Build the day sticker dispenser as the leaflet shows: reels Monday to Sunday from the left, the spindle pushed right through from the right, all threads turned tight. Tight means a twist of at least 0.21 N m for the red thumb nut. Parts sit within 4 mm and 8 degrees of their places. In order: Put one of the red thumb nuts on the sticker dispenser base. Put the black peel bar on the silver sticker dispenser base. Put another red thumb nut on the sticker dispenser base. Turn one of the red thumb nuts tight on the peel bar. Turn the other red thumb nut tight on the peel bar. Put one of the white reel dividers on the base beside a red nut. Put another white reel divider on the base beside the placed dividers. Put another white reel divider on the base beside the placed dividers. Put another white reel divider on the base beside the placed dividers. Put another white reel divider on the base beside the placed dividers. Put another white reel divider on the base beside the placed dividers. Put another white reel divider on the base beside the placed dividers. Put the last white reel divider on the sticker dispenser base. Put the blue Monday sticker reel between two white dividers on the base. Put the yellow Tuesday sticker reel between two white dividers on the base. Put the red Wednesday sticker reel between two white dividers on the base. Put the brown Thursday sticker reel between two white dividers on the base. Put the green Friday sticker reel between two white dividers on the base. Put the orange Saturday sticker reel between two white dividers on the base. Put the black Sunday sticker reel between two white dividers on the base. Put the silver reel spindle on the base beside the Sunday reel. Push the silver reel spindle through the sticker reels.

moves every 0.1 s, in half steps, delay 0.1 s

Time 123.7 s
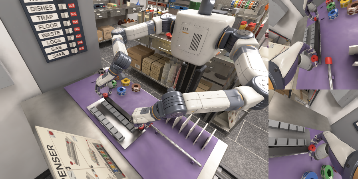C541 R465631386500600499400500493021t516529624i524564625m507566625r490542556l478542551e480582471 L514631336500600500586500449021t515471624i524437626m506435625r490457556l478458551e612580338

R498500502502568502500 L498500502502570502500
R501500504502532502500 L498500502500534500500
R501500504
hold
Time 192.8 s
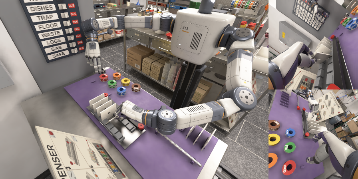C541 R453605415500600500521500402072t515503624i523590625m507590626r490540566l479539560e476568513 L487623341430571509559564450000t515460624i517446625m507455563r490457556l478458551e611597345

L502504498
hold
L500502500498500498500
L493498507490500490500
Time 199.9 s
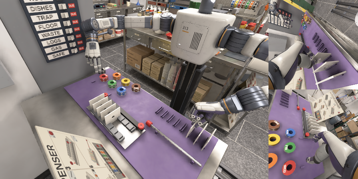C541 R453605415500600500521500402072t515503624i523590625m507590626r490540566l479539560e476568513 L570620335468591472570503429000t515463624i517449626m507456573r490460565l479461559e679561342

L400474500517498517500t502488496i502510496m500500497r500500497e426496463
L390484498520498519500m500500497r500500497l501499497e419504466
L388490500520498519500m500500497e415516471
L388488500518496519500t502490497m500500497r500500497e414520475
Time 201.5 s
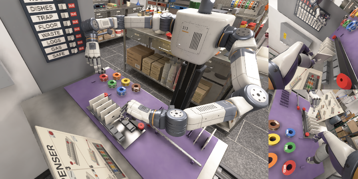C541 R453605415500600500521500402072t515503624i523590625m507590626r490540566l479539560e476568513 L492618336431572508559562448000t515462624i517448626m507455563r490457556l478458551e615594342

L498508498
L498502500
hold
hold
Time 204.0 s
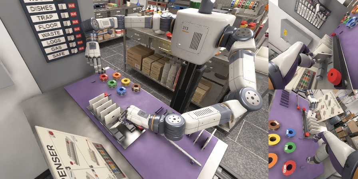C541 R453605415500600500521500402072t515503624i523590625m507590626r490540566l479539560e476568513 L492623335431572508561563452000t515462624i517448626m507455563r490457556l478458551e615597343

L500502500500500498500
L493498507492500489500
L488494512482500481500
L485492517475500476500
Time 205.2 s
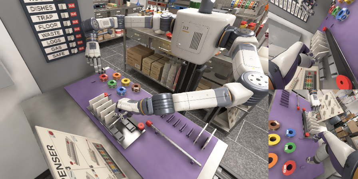C541 R453605415500600500521500402072t515503624i523590625m507590626r490540566l479539560e476568513 L489622339452587487574531440000t516463625i517448626m507455563r490457556l478458551e608576339

L505490495505502505500
L508490490510506510500
L510494488513510514500
L510496488515512518500
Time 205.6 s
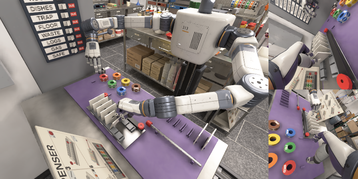C541 R453605416500600500521500402072t515503624i523590625m507590626r490540566l479539560e476568513 L490620338447585494569539439000t516463625i517448626m507455563r490457556l478458551e610581339

L508496490516512519500t501488496i502509497
L505496493515510516500
L505496493510506512500
L501498496507504507500
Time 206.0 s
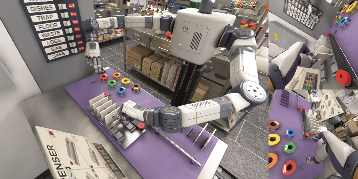C541 R453605415500600500521500402072t515503624i523590625m507590626r490540566l479539560e476568513 L491619336438578505560552439000t515462625i518448626m507455563r490457556l478458551e611589341

hold
hold
hold
hold
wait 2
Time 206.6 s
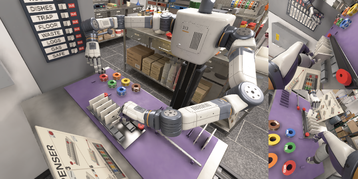C541 R453605415500600500521500402072t515503624i523590625m507590626r490540566l479539560e476568513 L491619336437578507559553440000t515462625i518448626m507455563r490457556l478458551e610589342

L500500500500500502500
hold
hold
hold
L504506497509490502500
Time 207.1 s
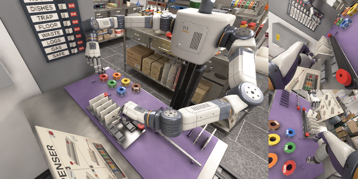C541 R453605415500600500521500402072t515503624i523590625m507590626r490540566l479539560e476568513 L491619336437577507559554440000t515462625i518448626m507455563r490457556l478458551e610590342

L507512495515480505500
L508514497513482506500
L504508497
L500506500
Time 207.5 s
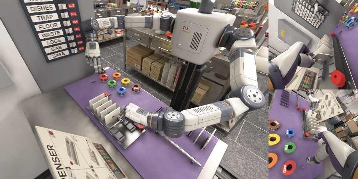C541 R453605415500600500521500402072t515503624i523590625m507590626r490540566l479539560e476568513 L492621335434575506563560450000t515462625i518448626m507455563r490457556l478458551e614593342

L500506500
L502504500
L504504497
L503504495
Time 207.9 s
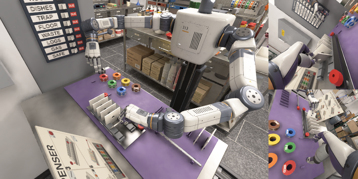C541 R453605415500600500521500402072t515503624i523590625m507590626r490540566l479539560e476568513 L492622335434574506563560450000t515462625i518448626m507455563r490457556l478458551e615595342

L504504497
hold
L498502502498500498500
L493498507490500490500e494472489
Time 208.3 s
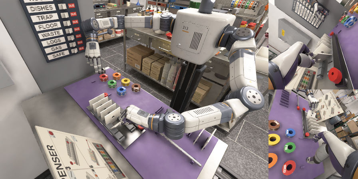C541 R453605415500600500521500402072t515503624i523590625m507590626r490540566l479539560e476568513 L492623335434575506563560450000t515462624i518448626m507455563r490457556l478458551e615595343

L488494512482500481500e484444481
L484492515477500476500
L483494517475500474500
L483498517473500474500
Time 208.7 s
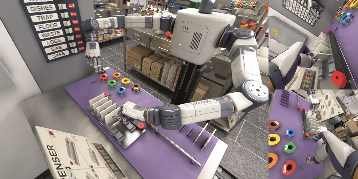C541 R453605415500600500521500402072t515503624i523590625m507590626r490540566l479539560e476568513 L490622337445584495570542443000t515462624i518448626m507455563r490457556l478458551e611583339

L484500515475500476500
L490502510485500484500
hold
hold
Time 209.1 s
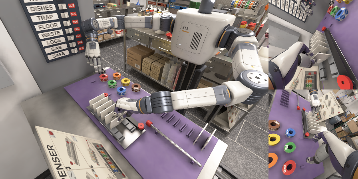C541 R453605416500600500521500402072t515503624i523590625m507590626r490540566l479539560e476568513 L488622339455588485574528439000t515462624i518448626m507455563r490457556l478458551e606575339

hold
L493504505490502490500t503488496
L486508511480502481500
L484512513478502480500e460450513
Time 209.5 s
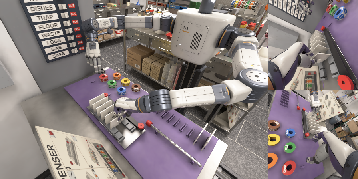C541 R453605415499600500521500402072t515503624i523590625m507590626r490540566l479539560e476568513 L487623340460589480575519437000t516462624i518448626m507455563r490457556l478458551e603571340

L488512510483500483500
L495506505
hold
L502504500
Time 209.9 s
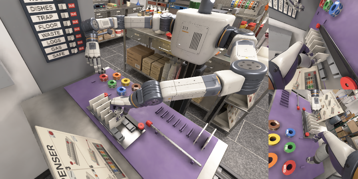C541 R453605416500600500521500402072t515503624i523590625m507590626r490540566l479539560e476568513 L486624341467590473576509435000t516462624i518448626m507455563r490457556l478458551e598566342

hold
hold
hold
Lt501494498i500505498
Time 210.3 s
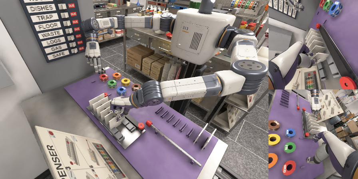C541 R453605416500600500521500402072t515503624i523590625m507590626r490540566l479539560e476568513 L486624341467590473576509435000t516462624i518448626m507455563r490457556l478458551e598566342

Lt501500500i500499500
Lt500502500i500498500
Lt500503500i500495501
Lt500506499i499488500m500501503r500501502l500501501
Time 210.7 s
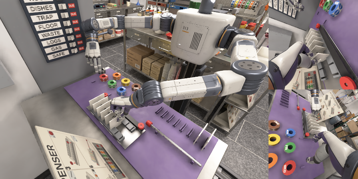C541 R453605415500600500521500402072t515503624i523590625m507590626r490540566l479539560e476568513 L486625341467590473576509435000t515465625i518449626m507455563r490457556l478458551e598566342

Lt500506499i498486499m500501507r500504503l501502505
Lt500504500i498490499m500502507r500501505l500501504
L500498500t500499500i499497499m500502505r500501504l501502504
L502482500i499502500m500501504r500499505l500501504
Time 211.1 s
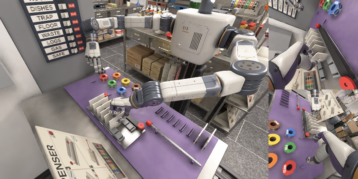C541 R453605415500600500521500402072t515503624i523590625m507590626r490540566l479539560e476568513 L486625341467590473576509435009t515470624i516436625m507457569r490459560l478460554e598566342

L506454499r500501505l501501504
L530442495r500501504l500500503
L565452490498502498500m499499502r500500502
L597476486497502496500r500500501l500500501e591466465
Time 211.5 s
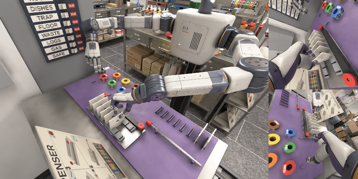C541 R453605416500600500521500402072t515503624i523590625m507590626r490540566l479539560e476568513 L492616340467590473576508435005t515468624i515439625m507457573r490460565l478461559e605561338

L609490484r500500501e602476467
L613500483500504498500e603484473
L613504485499504496500
L611504486497504496500
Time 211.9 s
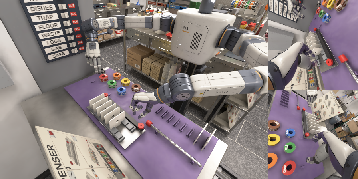C541 R453605415500600500521500402072t515503624i523590625m507590626r490540566l479539560e476568513 L511615337467590472575507434005t515468624i515439625m506457574r490460566l478461559e621557334

L611502486
L613502483499504496500
L613502483499504496500e607504507
L611504484499504496500e604500513
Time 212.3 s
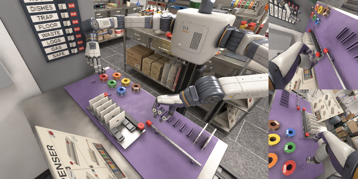C541 R453605415500600500521500402072t515503624i523590625m507590626r490540566l479539560e476568513 L536615334468590471573504432005t515468624i515439625m506457574r490460566l478461559e648557333

L611504486
L611502486497504496500
L613502485
L609502484499504496500
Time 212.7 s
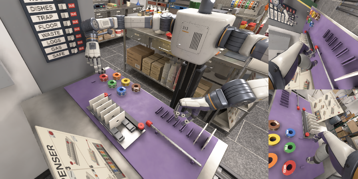C541 R453605415500600500521500402072t515503624i523590625m507590626r490540566l479539560e476568513 L559615331469590470572502430005t515468624i515439625m506457574r490460566l478461559e669559338

L609504484499502496500
L595516487499502496500
L571536489500502498500
L542550494500502498500
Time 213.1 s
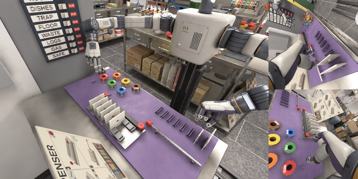C541 R453605416500600500521500402072t515503624i523590625m507590626r490540566l479539560e476568513 L578619329470591470571500429005t515468624i515439625m506457574r490460566l478461559e684561346

L518554497
L502542498
L498522500
hold
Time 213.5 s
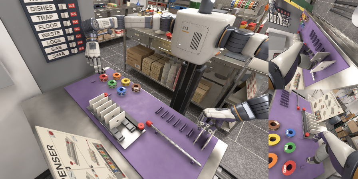C541 R453605415500600500521500402072t515503624i523590625m507590626r490540566l479539560e476568513 L580627328470591470570500429005t515468624i515439625m506457574r490460566l478461559e684562346

hold
hold
Lt500496500i501504500
hold
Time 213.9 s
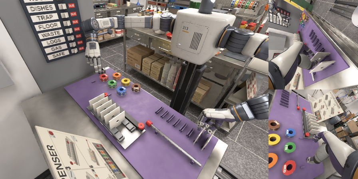C541 R453605415500600500521500402072t515503624i523590625m507590626r490540566l479539560e476568513 L580627328471591470570499429004t515467624i516439625m506457574r490460566l478461559e685562346

hold
Lt500496500i500504500
hold
Lt500496500i500504500
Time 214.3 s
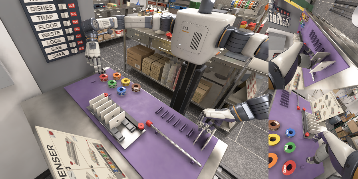C541 R453605415500600500521500402072t515503624i523590625m507590626r490540566l479539560e476568513 L580627328471591470570499429000t515462624i516444625m506457574r490460566l478461559e685562346

Lt500496500i501504500
Lt500499499i500502499
Lt500495498i501506498m500500499r500500499l501500499
Lt501491496i501509496m501500497r500500497l501500497
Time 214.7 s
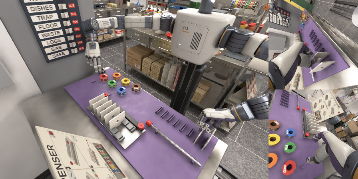C541 R453605415500600500521500402072t515503624i523590625m507590626r490540566l479539560e476568513 L580627328471591470570499429000t515462624i516446625m506457574r490460566l479461559e685562346

L498496498
L490472500502500502500t501491497m500500497r500500497
L476448500505500505500m500500497r500500497l501500497
L443450500510498510500m500500497e467490477
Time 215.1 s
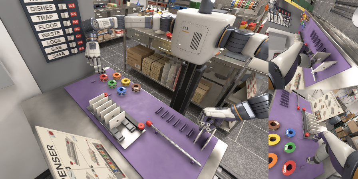C541 R453605415500600500521500402072t515503624i523590625m507590626r490540566l479539560e476568513 L578622328469591472570502429000t515461624i516446625m506457570r490460562l479461556e684562345

L411466500515498514500m500500497r500500497e438492463
L390482500517498517500m500500497r500500497l500500498e421498458
L386486499520496519500e416506463
L388488500520496521500m500500497r500499497l500499498e417514468
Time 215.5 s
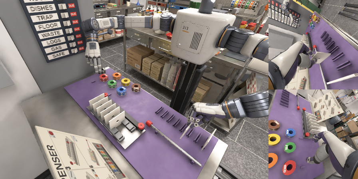C541 R453605415500600500521500402072t515503624i523590625m507590626r490540566l479539560e476568513 L558617329460590481571517431000t515461624i516446625m506456566r491460559l479461553e670561338

L390488500520496521500e416522473
L392490501518496519500e419524478
L388488500518496519500m500499498r499499499l500499499e414536483
L388488500518496521500e417552491
